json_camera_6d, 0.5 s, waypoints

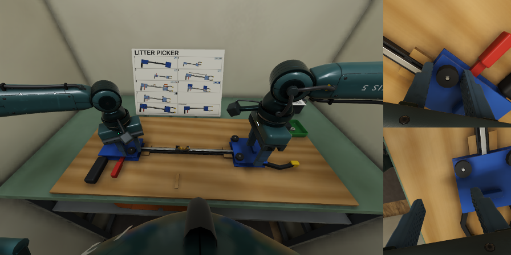R 178 68 401, 0 73 68, 2 -68 73, 60. L -206 77 485, 0 73 68, -93 26 -27, 36. Base. Head 2 43. Camera 442, 0 -73 -68
{"right": {"position": [0.178, 0.068, 0.401], "rotation": [-1.000, -0.015, 0.013, 0.020, -0.681, 0.732], "gripper": 0.060}, "left": {"position": [-0.206, 0.077, 0.485], "rotation": [0.376, 0.631, -0.679, -0.927, 0.257, -0.275], "gripper": 0.036}, "base": [0.000, 0.000, 0.000], "head": [0.041, 0.751]}

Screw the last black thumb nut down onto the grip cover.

{"right": {"position": [0.177, 0.068, 0.401], "rotation": [-1.000, -0.015, 0.013, 0.020, -0.681, 0.732], "gripper": 0.060}, "left": {"position": [-0.206, 0.077, 0.485], "rotation": [0.999, 0.023, -0.027, -0.036, 0.683, -0.729], "gripper": 0.036}, "base": [0.000, 0.000, 0.000], "head": [0.041, 0.751]}
